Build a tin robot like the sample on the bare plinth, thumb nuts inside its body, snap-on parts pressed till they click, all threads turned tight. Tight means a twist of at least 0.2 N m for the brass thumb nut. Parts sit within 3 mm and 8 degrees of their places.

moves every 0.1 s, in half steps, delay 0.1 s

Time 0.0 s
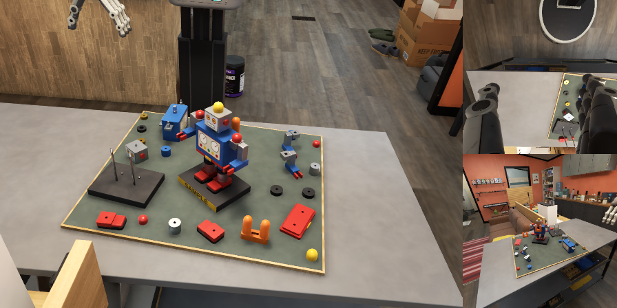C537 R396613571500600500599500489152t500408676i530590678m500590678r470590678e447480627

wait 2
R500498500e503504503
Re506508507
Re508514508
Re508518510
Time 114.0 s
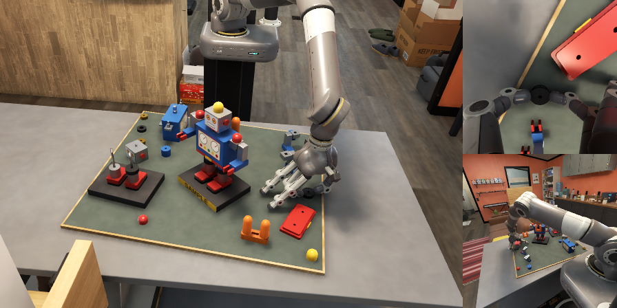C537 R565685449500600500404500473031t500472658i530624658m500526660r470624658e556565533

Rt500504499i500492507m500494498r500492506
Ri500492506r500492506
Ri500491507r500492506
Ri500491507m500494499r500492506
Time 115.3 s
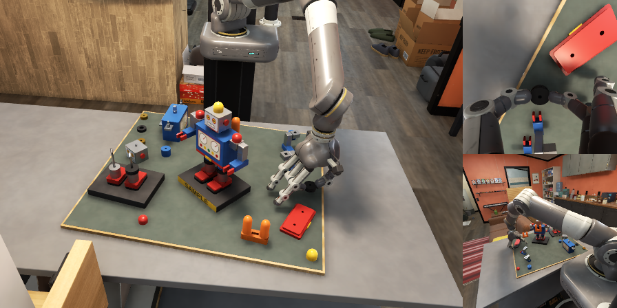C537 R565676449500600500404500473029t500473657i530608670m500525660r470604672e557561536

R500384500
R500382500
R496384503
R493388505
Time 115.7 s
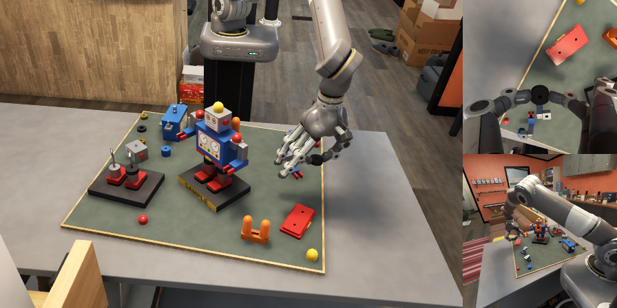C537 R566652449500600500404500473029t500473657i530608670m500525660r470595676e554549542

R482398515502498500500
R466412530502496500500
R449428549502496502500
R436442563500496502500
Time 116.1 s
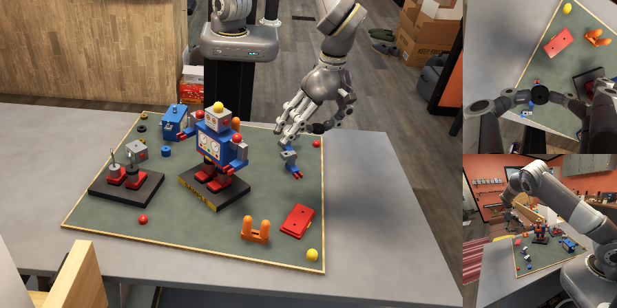C537 R561629453501600500404501471029t500473657i530608670m500525660r470595676e549538549

R427452573500494502500
R421456576502494502500
R421458576502494500500
R420458578502494502500
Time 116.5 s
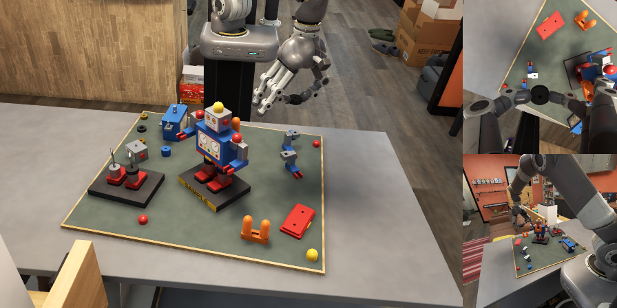C537 R546618468500600499405500467029t500473657i530608670m500525660r470595676e541522563

R419460574502494502500
R418464566502494502500
R415478547504496501500
R411496523504496501500
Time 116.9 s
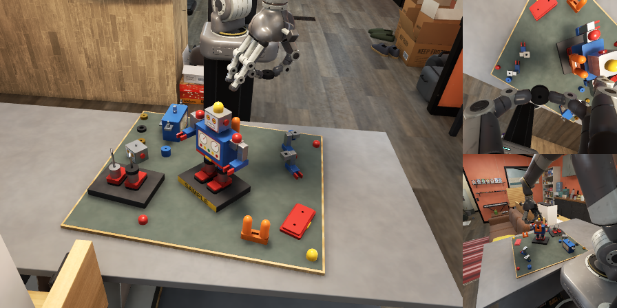C537 R529609484501600499407500463029t500473657i530608670m500525660r470595676e528510579

R406514495502494502500e491504483
R402528474
R400536460500496502500
R397540456500494502500
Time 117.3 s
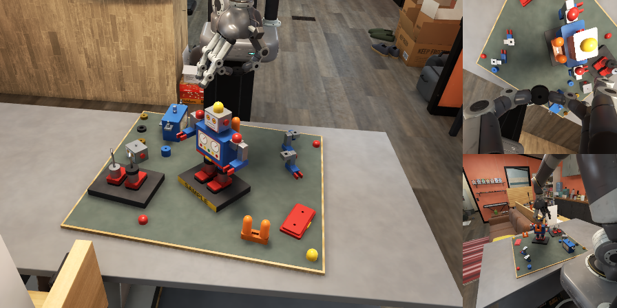C537 R508611485501600500408501460029t500473657i530608670m500525660r470595676e524510577

R397540456
R399540456500496500500
R399540456498496500500
R399540456498496500500
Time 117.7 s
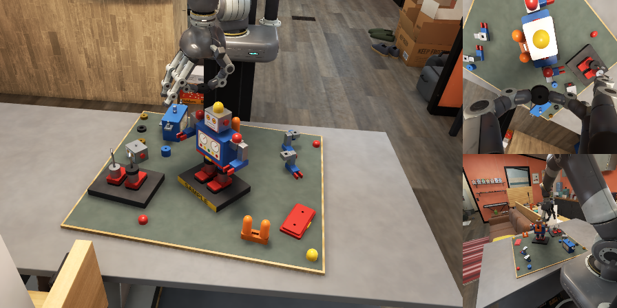C537 R486620475500600502410501456029t500473657i530608670m500525660r470595676e521518560

R397538456498496500500
R397540456498496502500
R399540456498496502500
R401540456496494501500
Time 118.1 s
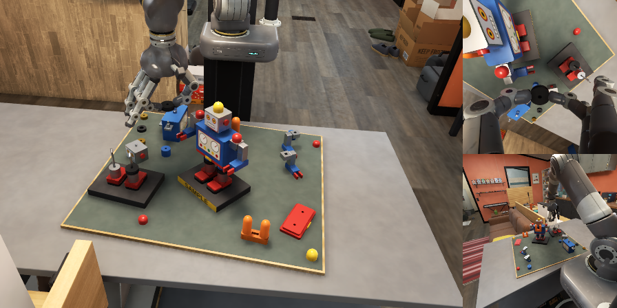C537 R463629465500600502412501453029t500473657i530608670m500525660r470595676e511529545

R401540456496494501500
R401542456
R412544460498498500500t500504499r500499501
R430544469498496500500
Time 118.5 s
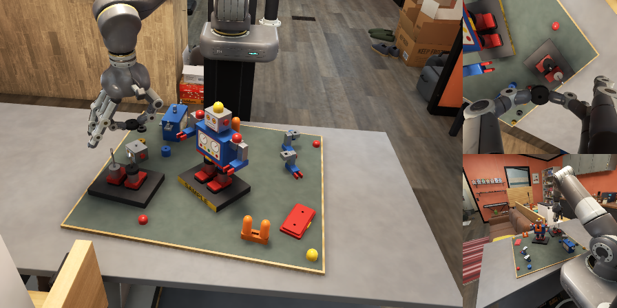C537 R441638456500600502413501450029t500473657i530608670m500525660r470595676e496543532

R454538479
R478528488
R493516493
R499506496
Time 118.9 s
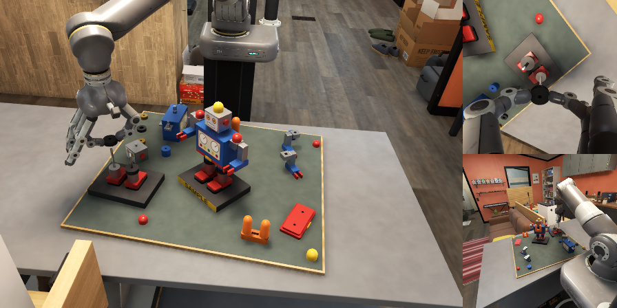C537 R430647451501600502414502449029t500473658i530608670m500525660r470594676e487554527

hold
hold
R500500500498500500500
R500500500
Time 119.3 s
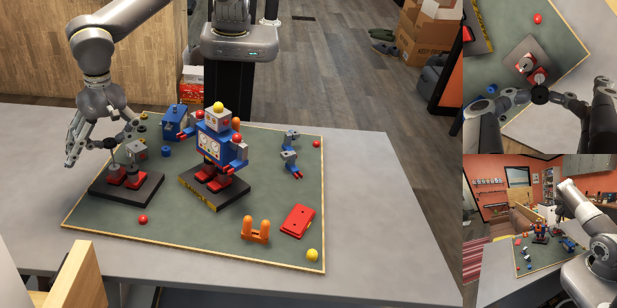C537 R430648451500600501414501449029t500473658i530608670m500525660r470594677e487555527

hold
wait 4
R500502500
R502504500
R502506500
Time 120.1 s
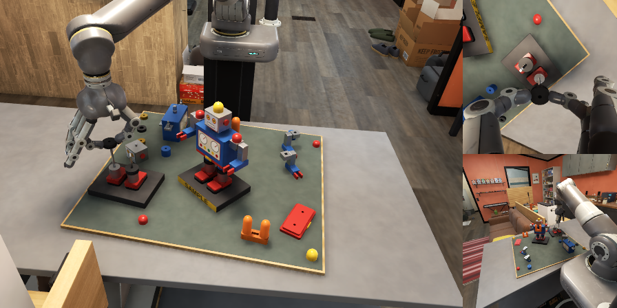C537 R430648451500600501414500449029t500473658i530608670m500525660r470594677e487554527

R502508500500500498500
R502512502
R500512502
R500508500
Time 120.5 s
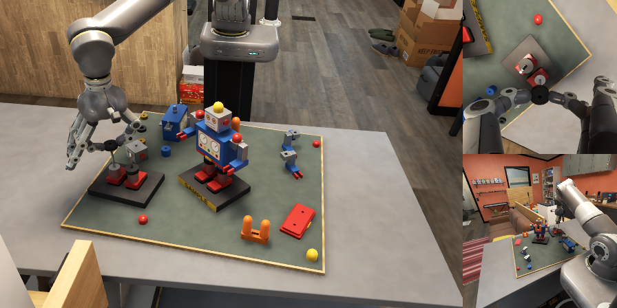C537 R430650451501600500414501449029t500473658i530608670m500525660r470594677e487555527

R500506500
R500506500
R500504500
hold
